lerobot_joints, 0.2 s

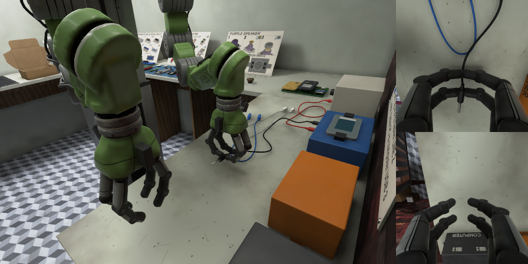R joints 17 -31 93 52 118 151 10, 436 -309 960, 0 0 -100, 0 100 0, 21, tips 18 -19 147, 18 19 147, -18 19 147, -18 -19 147. L joints -32 -10 60 61 56 -143 -95, 441 -27 891, 1 0 -100, 100 -4 1, 0, tips 18 7 131, 18 -6 131, -18 -11 129, -18 11 129. Torso joints 728. Base. Camera 695 -443 1244, -57 66 -48, 78 63 -7
{"right_j1.pos": 17.4, "right_j2.pos": -31.3, "right_j3.pos": 92.7, "right_j4.pos": 52.3, "right_j5.pos": 117.7, "right_j6.pos": 150.7, "right_j7.pos": 10.2, "right_grip.pos": 17, "right_thumb_x.pos": 18.4, "right_thumb_y.pos": -18.9, "right_thumb_z.pos": 146.6, "right_index_x.pos": 18.4, "right_index_y.pos": 18.6, "right_index_z.pos": 146.6, "right_middle_x.pos": -18.4, "right_middle_y.pos": 18.6, "right_middle_z.pos": 146.6, "right_ring_x.pos": -18.4, "right_ring_y.pos": -18.6, "right_ring_z.pos": 146.6, "left_j1.pos": -31.9, "left_j2.pos": -10.0, "left_j3.pos": 60.2, "left_j4.pos": 60.6, "left_j5.pos": 56.1, "left_j6.pos": -142.8, "left_j7.pos": -94.5, "left_grip.pos": 0, "left_thumb_x.pos": 18.2, "left_thumb_y.pos": 6.8, "left_thumb_z.pos": 131.4, "left_index_x.pos": 18.4, "left_index_y.pos": -5.8, "left_index_z.pos": 130.9, "left_middle_x.pos": -18.4, "left_middle_y.pos": -11.0, "left_middle_z.pos": 128.5, "left_ring_x.pos": -18.4, "left_ring_y.pos": 10.8, "left_ring_z.pos": 128.9, "t1.pos": 728.3, "forward.pos": 0.0, "left.pos": 0.0, "turn_left.pos": 0.0}

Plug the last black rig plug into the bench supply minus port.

{"right_j1.pos": 17.4, "right_j2.pos": -31.3, "right_j3.pos": 92.7, "right_j4.pos": 52.4, "right_j5.pos": 117.6, "right_j6.pos": 150.7, "right_j7.pos": 10.2, "right_grip.pos": 17, "right_thumb_x.pos": 18.4, "right_thumb_y.pos": -18.9, "right_thumb_z.pos": 146.6, "right_index_x.pos": 18.4, "right_index_y.pos": 18.8, "right_index_z.pos": 146.3, "right_middle_x.pos": -18.4, "right_middle_y.pos": 18.9, "right_middle_z.pos": 146.3, "right_ring_x.pos": -18.4, "right_ring_y.pos": -18.9, "right_ring_z.pos": 146.3, "left_j1.pos": -23.5, "left_j2.pos": -16.5, "left_j3.pos": 67.1, "left_j4.pos": 60.9, "left_j5.pos": 58.3, "left_j6.pos": -146.0, "left_j7.pos": -87.1, "left_grip.pos": 0, "left_thumb_x.pos": 18.2, "left_thumb_y.pos": -11.1, "left_thumb_z.pos": 116.2, "left_index_x.pos": 18.4, "left_index_y.pos": 20.4, "left_index_z.pos": 108.8, "left_middle_x.pos": -18.4, "left_middle_y.pos": 12.7, "left_middle_z.pos": 111.4, "left_ring_x.pos": -18.4, "left_ring_y.pos": -13.4, "left_ring_z.pos": 111.5, "t1.pos": 728.3, "forward.pos": 0.1, "left.pos": 0.0, "turn_left.pos": 0.0}
